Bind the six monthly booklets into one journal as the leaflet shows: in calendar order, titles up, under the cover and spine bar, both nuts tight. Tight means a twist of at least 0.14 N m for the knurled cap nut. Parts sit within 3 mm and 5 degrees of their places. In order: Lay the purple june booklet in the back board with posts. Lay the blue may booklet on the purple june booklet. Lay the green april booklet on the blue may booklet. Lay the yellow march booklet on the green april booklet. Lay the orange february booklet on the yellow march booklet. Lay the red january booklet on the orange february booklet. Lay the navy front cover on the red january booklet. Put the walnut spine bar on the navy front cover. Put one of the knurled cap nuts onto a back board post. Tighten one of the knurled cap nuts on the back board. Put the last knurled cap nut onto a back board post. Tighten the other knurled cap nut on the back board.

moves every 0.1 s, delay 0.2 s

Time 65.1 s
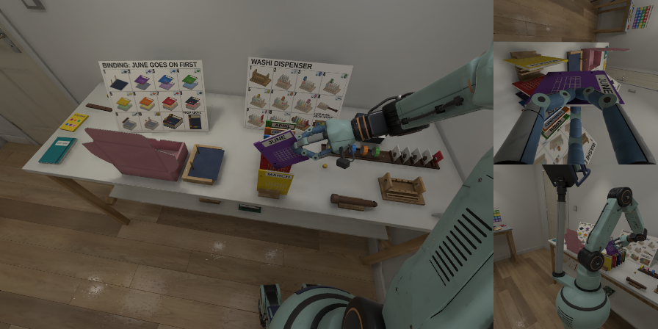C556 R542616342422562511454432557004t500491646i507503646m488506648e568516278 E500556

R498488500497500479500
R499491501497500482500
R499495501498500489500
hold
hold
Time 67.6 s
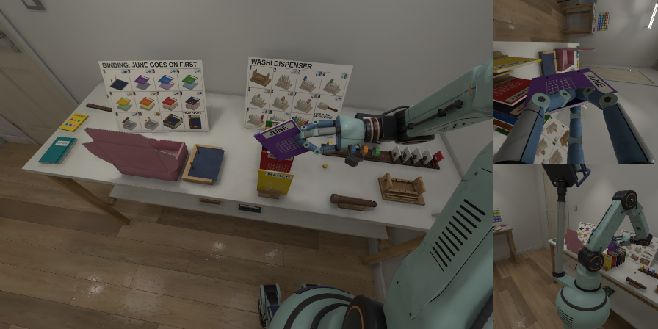C556 R542607343406532513480418553004t500491646i508503646m488506648e575521284 E500556

R500469500t500521486i473486478m532483474
R500463499i473486478
R500463499
R500461500m531482475
R499465501500501501500
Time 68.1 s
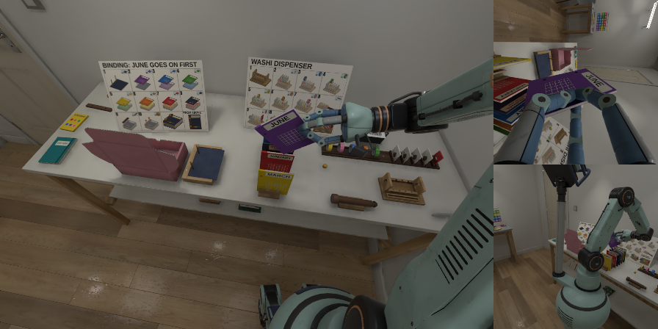C556 R542596342406532513479418553001t500493645i506502645m490506647e572517277 E500556

R498478507497504503500
R495494513493507505500
R488506519488509507500
R481511522485509509500
R475515520483509509500
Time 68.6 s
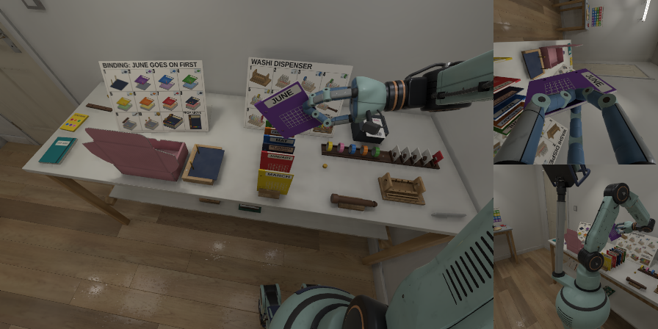C556 R541582346406530517485420558001t500493645i506501645m490506647e569513271 E500556

R472519518482508509500
R471521515482507509500
R470523513481507509500
R469523510481506508500
R468525508480505507500
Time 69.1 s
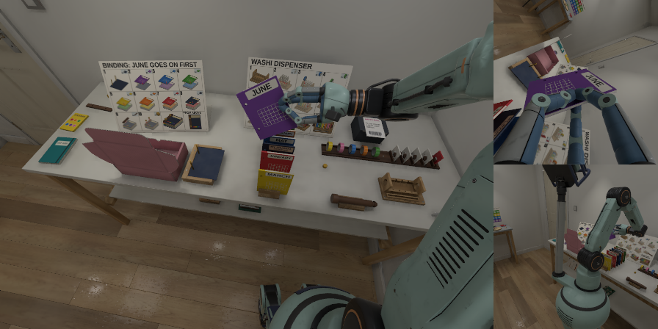C556 R529589355405522523505439579001t500493645i506501645m490506647e568518281 E500556

R468527507480505507500
R468528505480505507500
R469527502481505505500
R470528500480505505500m530482475
R470528499480505505500
